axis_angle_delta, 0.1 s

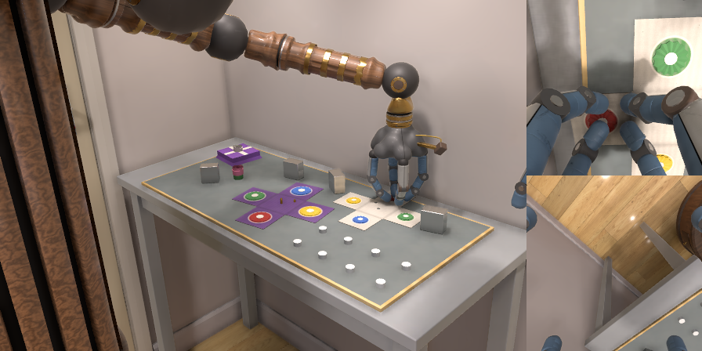R 482 -573 242, 0 0 -100, 0 100 0, 195, tips 0 -110 179, 109 0 179, 0 109 179, -109 0 179. L 744 -56 31, 0 0 -100, -67 -74 0, 25, tips 0 23 179, 22 0 179, 0 -22 178, -23 0 179. Camera -241 -773 598, 58 72 -39, 76 -64 -7

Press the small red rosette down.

right position: 0.0 0.0 0.0; rotation: 0.32 0.03 -0.95 0.1; index: 0.0 0.0 0.0
left position: -0.1 0.0 -0.2; rotation: -0.08 0.98 -0.16 0.2; gripper: 2.6; index: 0.0 0.0 0.0; middle: 0.0 -0.1 0.1; ring: 0.0 0.0 0.0
